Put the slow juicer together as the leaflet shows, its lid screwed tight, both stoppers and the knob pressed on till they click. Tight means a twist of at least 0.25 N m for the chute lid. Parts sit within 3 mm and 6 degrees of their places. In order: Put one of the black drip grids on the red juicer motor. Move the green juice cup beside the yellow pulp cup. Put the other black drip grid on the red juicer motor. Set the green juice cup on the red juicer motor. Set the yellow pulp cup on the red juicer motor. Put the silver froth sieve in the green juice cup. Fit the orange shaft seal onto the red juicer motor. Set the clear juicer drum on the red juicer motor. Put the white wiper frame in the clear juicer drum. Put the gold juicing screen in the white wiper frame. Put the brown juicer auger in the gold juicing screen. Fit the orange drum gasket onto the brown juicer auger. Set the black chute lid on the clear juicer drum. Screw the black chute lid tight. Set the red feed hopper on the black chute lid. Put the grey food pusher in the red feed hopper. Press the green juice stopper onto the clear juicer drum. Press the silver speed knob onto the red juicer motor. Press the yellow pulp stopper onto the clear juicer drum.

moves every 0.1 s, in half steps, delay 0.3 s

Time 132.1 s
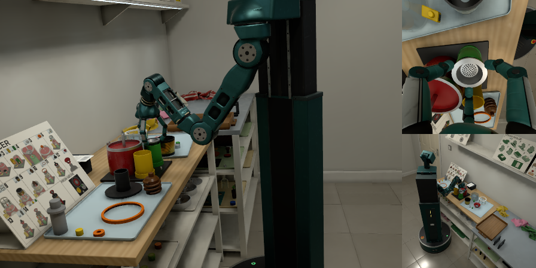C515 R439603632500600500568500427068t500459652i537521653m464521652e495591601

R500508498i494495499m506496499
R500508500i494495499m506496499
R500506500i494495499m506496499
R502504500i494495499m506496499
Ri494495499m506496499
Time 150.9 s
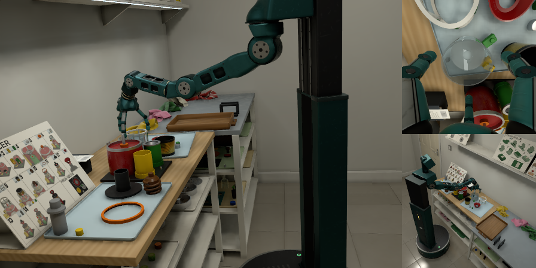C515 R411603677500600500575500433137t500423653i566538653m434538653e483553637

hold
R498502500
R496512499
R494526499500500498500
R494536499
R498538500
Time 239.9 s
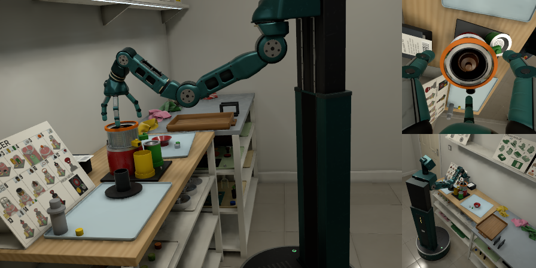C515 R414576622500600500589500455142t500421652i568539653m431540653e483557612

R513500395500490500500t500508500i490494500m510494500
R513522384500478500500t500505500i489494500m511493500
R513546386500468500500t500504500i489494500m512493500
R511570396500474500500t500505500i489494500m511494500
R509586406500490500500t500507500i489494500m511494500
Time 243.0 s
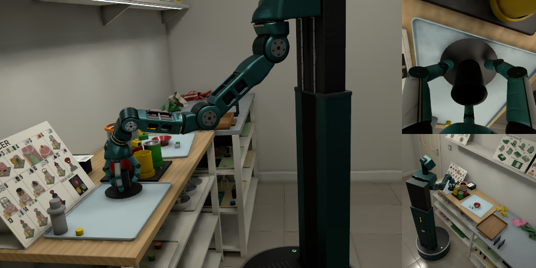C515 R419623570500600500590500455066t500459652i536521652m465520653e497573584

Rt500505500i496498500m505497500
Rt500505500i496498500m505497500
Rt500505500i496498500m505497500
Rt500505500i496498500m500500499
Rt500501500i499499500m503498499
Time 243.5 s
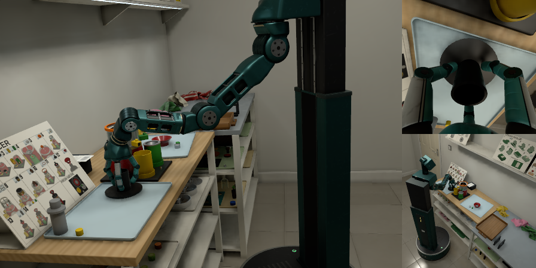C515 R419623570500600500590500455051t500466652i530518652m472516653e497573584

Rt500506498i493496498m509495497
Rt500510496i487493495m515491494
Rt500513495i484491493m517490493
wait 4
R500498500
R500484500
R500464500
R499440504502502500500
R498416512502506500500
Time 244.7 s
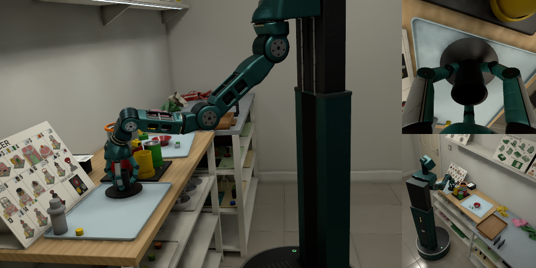C515 R419623570500600500589500455045t500470652i528516652m474515652e497573584

R496396522500512500500
R494386533500516498500
R493380537500520498500
R495380536500522500500
R498386542500518500500
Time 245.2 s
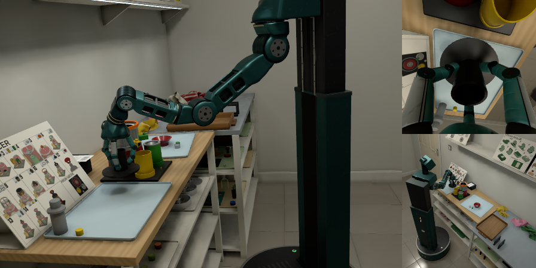C515 R418602573500600500586501450045t500470652i528516652m474515652e493569584

R498396553
R497418573500498498500
R490448596498486500500
R487474614498478500500
R486494619500472500500
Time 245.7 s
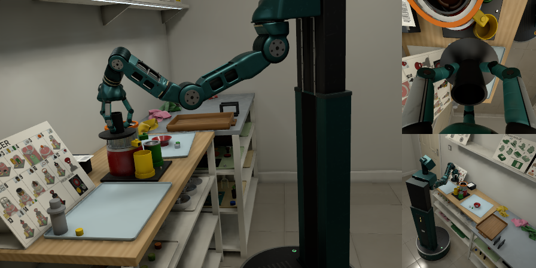C515 R417572586500600500579500439045t500470652i528516652m474515652e484554587

R488504610500472500500
R490510590500476500500
R493516562500484500500
R496522534500492500500
R499518514500496500500
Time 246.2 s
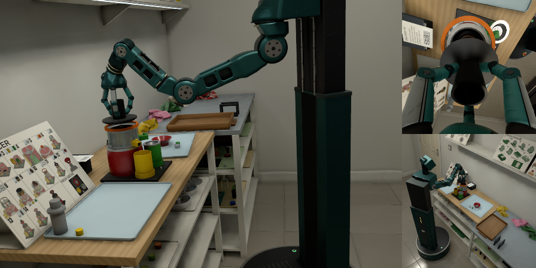C515 R414568616500600499590499457045t500470652i528516652m474515652e481553606

R499506504502498502500
R500500500
hold
hold
hold
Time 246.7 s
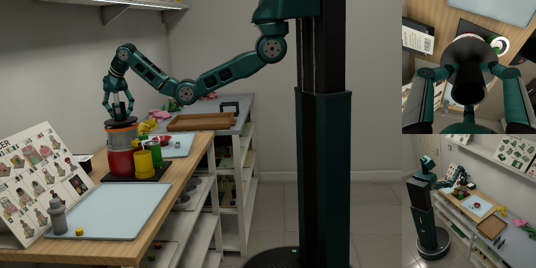C515 R413572622500600500593500463045t500470652i528516652m474515652e482555613

R500502498
R502504498
R502506500
R500504500
R500504500
R500504500
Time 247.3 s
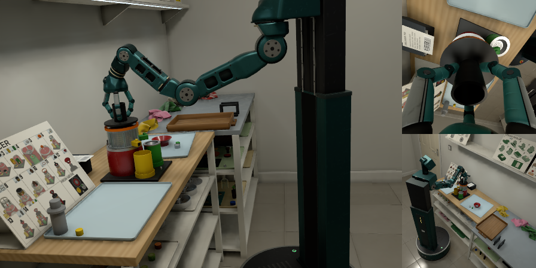C515 R414573622500600500593500463045t500470652i528516652m474515652e482555612

R500504500
R500504500
R500504500
hold
R500500500
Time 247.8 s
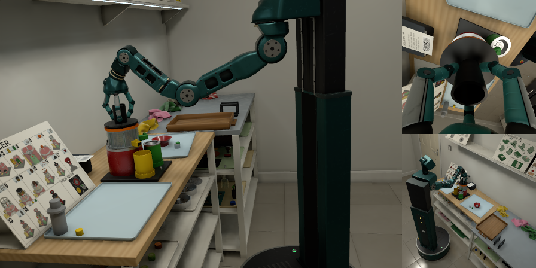C515 R413574622500600500593500463045t500470652i528516652m474515652e483556612

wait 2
R500500500500520500500
R502500500500542500500
R500500498500564500500
R500500498500580498500
R500500498500588498500
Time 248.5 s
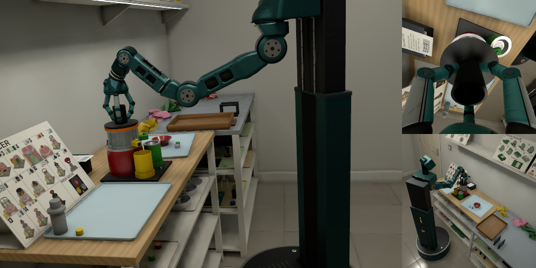C515 R413575622500600500591500458045t500470652i528516652m474515652e483556612

R500500498500590500500
R500500498500590500500
R500500498500586500500
R502500498500570498500
R500500498500552498500
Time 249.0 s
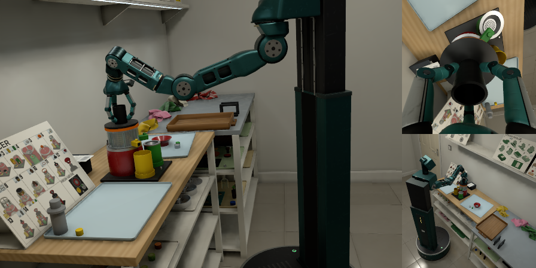C515 R413575622500600499539500408045t500469652i528516652m474515652e479548607

R500500498500528500500
hold
hold
Rt500509497i489494496m511493496
Rt500503499i496498499m504498499
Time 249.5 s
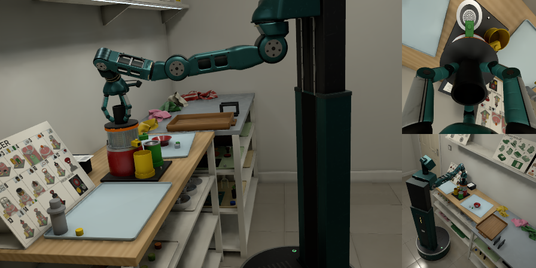C515 R413575622500600500484500401045t500469652i528516652m474515652e475531606

Rt500499500i501500500m499500500
Rt500499500i501501500m499501500
Rt500498500i502501500m499501500
Rt500498500i502501500m498501500
Rt500497500i502501500m498501500
Ri501500500
Rt500499500m498501500
Rm498501500
R500500500500496500500
R500500500500478500500i501500500
R500500500500454500500
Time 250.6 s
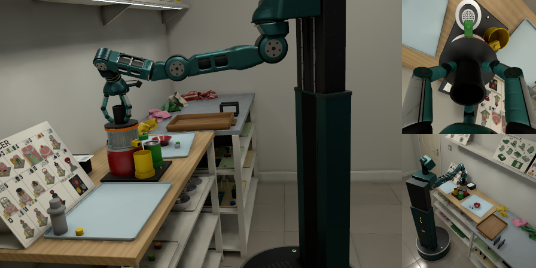C515 R413575622500600500484500401054t500464652i531518652m470517653e475531606

R500500500500426500500
R500500500500402500500
R502500500500392500500
R502500502500396500500
R502500502500414500500
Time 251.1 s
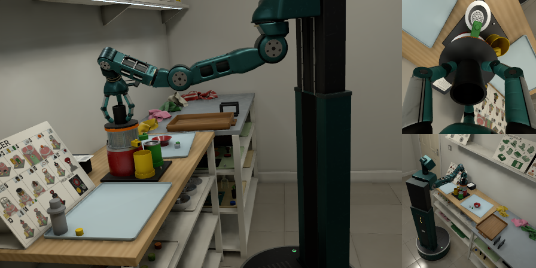C515 R413575622500600499517499401056t500464652i531518652m469518653e478542606

R500500502500438502500
R500500502500468502500
R500500500500490500500
hold
hold
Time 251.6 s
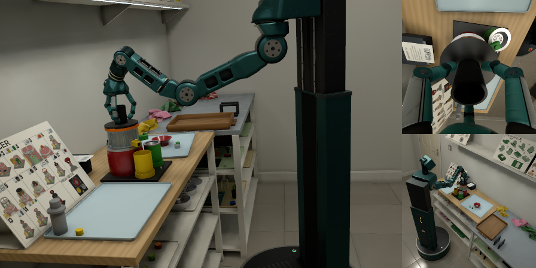C515 R413575622500600500585500448056t500464652i531518652m469518653e482556611

Rt500503500i498499500m503498500
Rt500505500i496498500m505497500
Rt500505500
Rt500505500i496498500m505497500
Rt500501500i499500500m502499500
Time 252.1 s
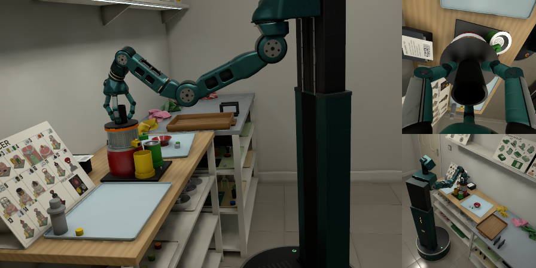C515 R413575622500600500588500452053t500466652i531518652m470517653e482556611

Rt500505498i494496498m507496497
R502500500500504500500t500510496i488493495m513493494
R502500500500518500500t500513495i484491494m516491493
R500500500500534500500
R502500500500556500500
R502500500500574500500
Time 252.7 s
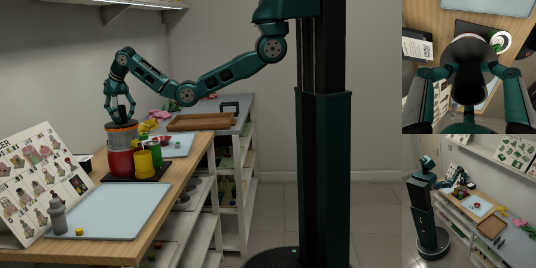C515 R413575622500600500586500449046t500469652i528516652m474515652e482556611

R500500500500580498500
R500500498500582498500
R502500498500582500500
R502500498500578500500
R502498498502564500500
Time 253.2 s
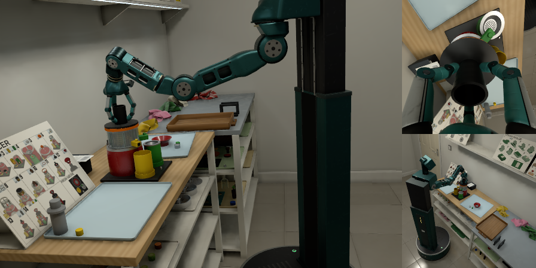C515 R413576622500600499542499409045t500470652i528516652m474515652e480550607

R502498498502546500500
R502498498500524500500
hold
hold
Rt500509497i489494496m511493495
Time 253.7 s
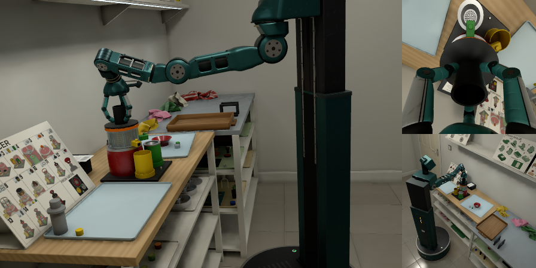C515 R413576622499600500485500401045t500470652i528516652m474515652e476533606

Rt500503499i496498499m504498499
Rt500499500i501500500m499500500
Rt500499500i501501500
Rt500498500i502501500m499501500
Rt500498500i502501500m498501500
R500500500t500498500
Rm498501500
R500500500500498500500
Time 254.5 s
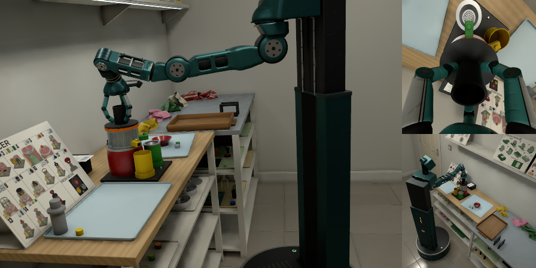C515 R414575622499600500484500401050t500467652i529517652m472516653e476532606

R498500500500478500500t500499500m498501500
R498500500500454500500
R500500500500428500500t500499500
R502500500500406500500t500499500
R502500500500396500500
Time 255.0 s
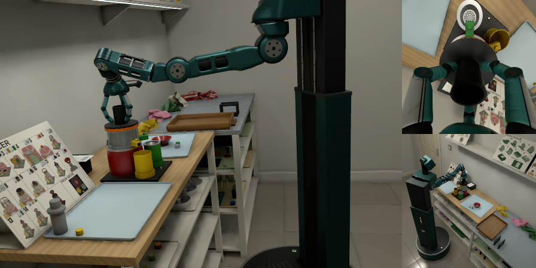C515 R413575622500600500490500400054t500465652i531518652m470518653e476534606

R502500500500398500500
R502500502500416500500
R500500502500440500500
R500500500500468500500
hold
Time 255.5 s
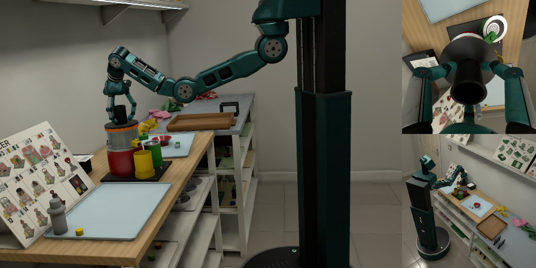C515 R414575622500600500568500426056t500464652i531518652m469518653e481553608

R500500500
hold
Rt500502500i498499500m503498500
Rt500505500i496498500m505497500
hold
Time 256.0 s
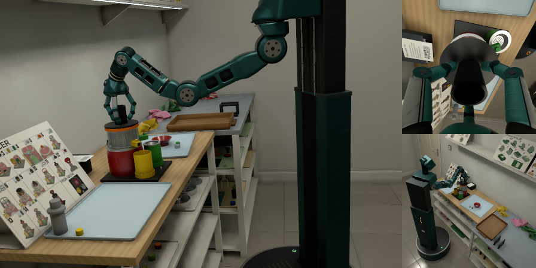C515 R414575622500600500586500448056t500464652i531518652m469518653e482556611

Rt500505500i496498500m505497500
Rt500501500i499499500m502499499
Rt500505498i493496498m507496497
Rt500510496i487493495m513493494
Rt500512496i484491494m516491494
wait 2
R500498500500502500500
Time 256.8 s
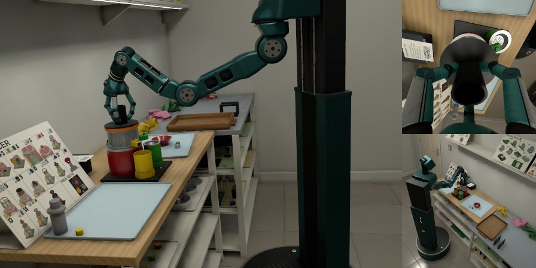C515 R413576622500600500585500448046t500469652i528516652m474515652e482556611

R500500500500516500500
R500500500500534500500
R500500500500556500500
R500500500500570500500
R500500498500578500500
R500500498500580500500
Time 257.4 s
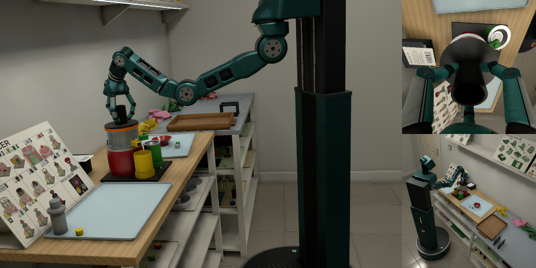C515 R413576622500600499575499434045t500469652i527516652m474515652e482555610

R500500498500578500500
R500500498502576498500
R500500500502562498500
R502500502500546500500
R504500503500526500500
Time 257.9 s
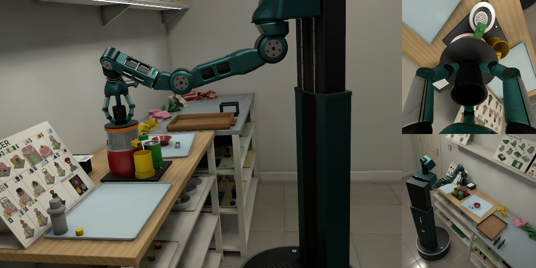C515 R413576622500600499512499401045t500469652i527516652m474515652e478543606

hold
R502500502500504500500
hold
hold
R502500502500496500500
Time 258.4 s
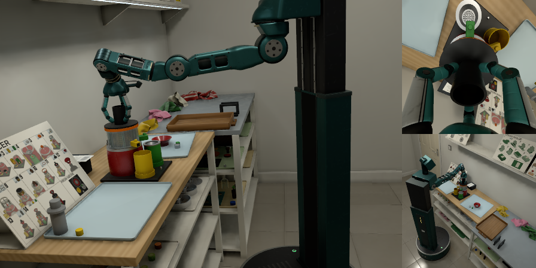C515 R413576622500600500485500401045t500469652i526515652m474515652e475531606

R502500502500490500500
R502500502500488500500
R502500502500488500500
R500500502500490500500
R500500500500492500500
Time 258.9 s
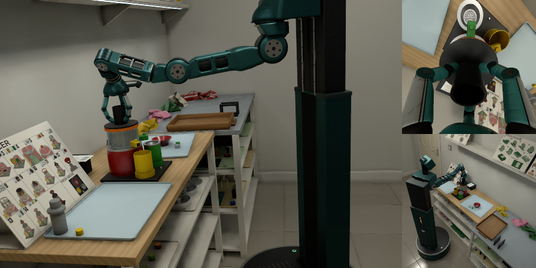C515 R414576622500600500490500401045t500469652i526515652m474515652e476533606

R500500500
Ri488492495m515491494
hold
hold
R500498500t500506498i494496498m508495497
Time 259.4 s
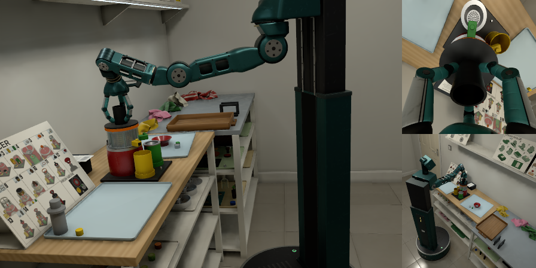C515 R414576622500600500496500400045t500468652i526515652m474515652e476537606

Rt500499500i499500500m501500500
R500496500i501500500m499500500
R500490500t500499500i501501500m499501500
R500472500500492500500t500499500i502501500m498501500
R500454500500484500500t500498500i502501500m498501500
R500436500500478500500t500492500i507504500m492504500
R502430500500478500500t500487500i512507500m488507500
R502442509500486500500t500483500i515509500m485509500
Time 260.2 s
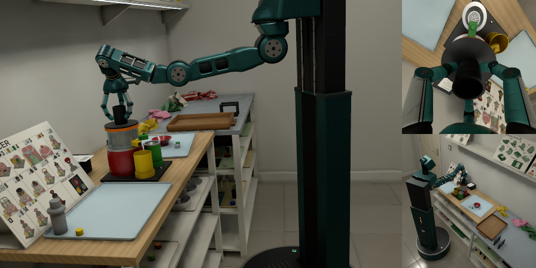C515 R413572622500600500500500400051t500466653i529517652m471517653e476536606

R506462523500498500500t500482500i516509500m484509500
R511482551500506500500t500485500i515508500m486508500
R516496578500510500500
R522516600500510500500
R529536609500506500500
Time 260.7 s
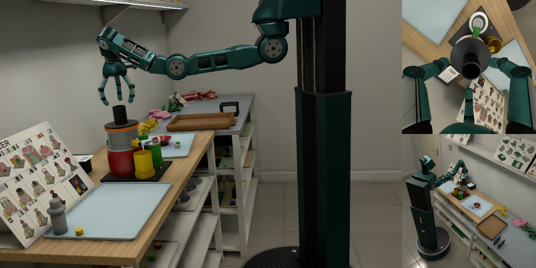C515 R414557626500600500512500401092t500445653i546527653m454527653e475530607

R531556605500500500500
R531568597500496500500
R532578589500492498500
R533584585500488498500
R533586585500488500500
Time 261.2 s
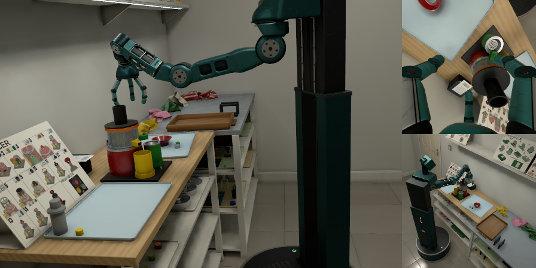C515 R422566653499600500507500400106t500439653i553531653m447530653e478540622

R533584587502488502500
R530582589502486502500
R530580589500486500500
R530578591500488500500
R528574593502488500500
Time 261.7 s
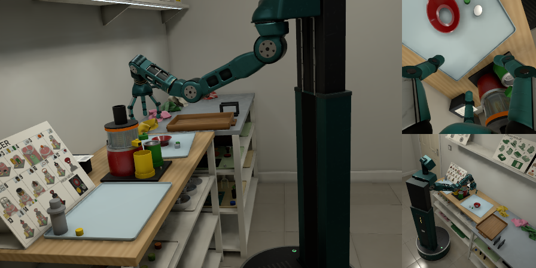C515 R431589677500600500518500402106t500439653i553531653m447530653e488557636

R527570586502490500500
R522562577502492502500
R516548558502494502500
R510534536502496502500
R505518517
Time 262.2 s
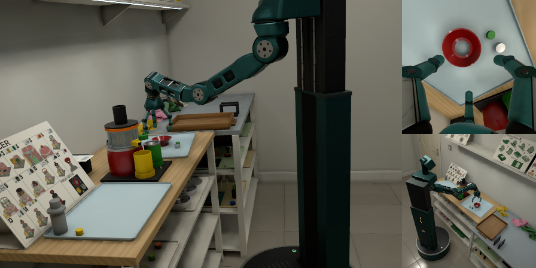C515 R439609701501600499529499404106t500439653i553531653m447530653e497563648

R501506504500498500500
hold
hold
hold
hold
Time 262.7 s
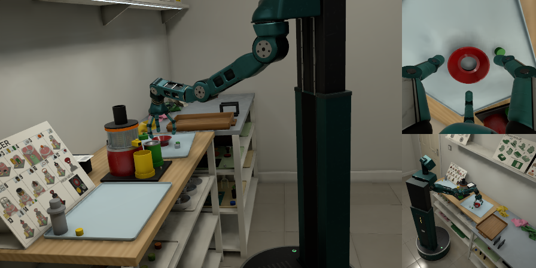C515 R441616708500600499532499405106t500439653i553531653m447530653e499561652

R500508500502502500500
R500516500
R500520500
R498520500
R500518500
R500512500
